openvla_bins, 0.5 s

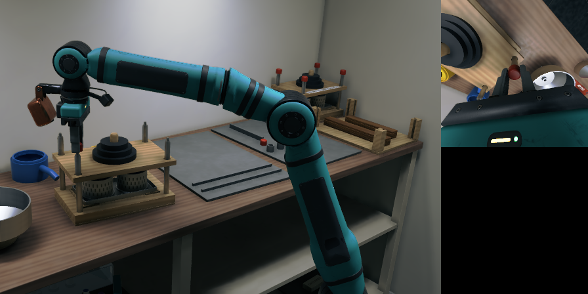R -369 -3 1411, -6 93 36, 0 36 -93, 24. Base. Camera 749, 6 -93 -36

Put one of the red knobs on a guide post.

128 131 129 128 128 128 0 128 128 128
